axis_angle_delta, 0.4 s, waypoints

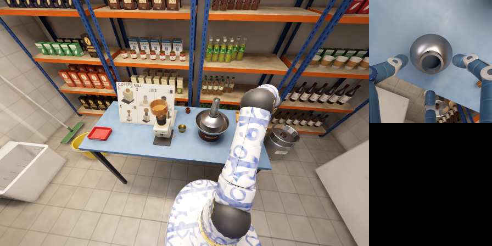R 464 -358 96, 0 2 -100, 97 -25 -1, 75, tips 0 -46 147, 39 23 147, -40 23 147. Base. Camera 19 140 753, 67 -10 -74, -14 -99 0

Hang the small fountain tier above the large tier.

position: -0.2 -0.5 -0.4; rotation: -0.99 0.03 0.12 0.7; gripper: 7.5; thumb: 0.0 0.0 0.0; index: 0.0 0.0 0.0; middle: 0.0 0.0 0.0
base: 0.0 0.0 0.0
